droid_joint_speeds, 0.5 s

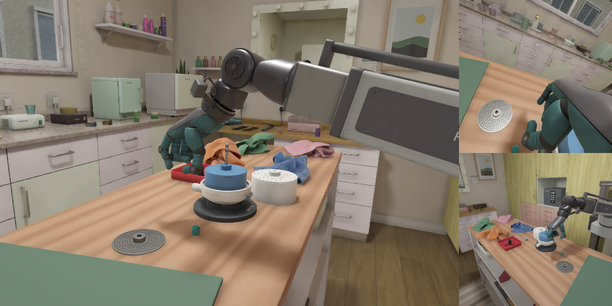R joints 10 103 59 7 -66 12, 687 -59 112, 5 25 -97, 95 -31 -3, 18, tips 17 22 105, 17 73 105, 6 36 87, -8 32 78, -18 32 70. Torso joints 554. Base. Camera 368 434 284, 39 -90 -22, -92 -40 3

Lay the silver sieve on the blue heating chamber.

[-0.28, -0.25, 0.007, -0.20, 0.31, 0.29, 0.81, 0.000, 0.000, 0.000, 0.000, 0.000, 0.000, 0.000, 0.000, 0.000, 0.000, 0.000, 0.000, 0.000, 0.000, 0.000, 0.000, 0.000, 0.000, 0.000]
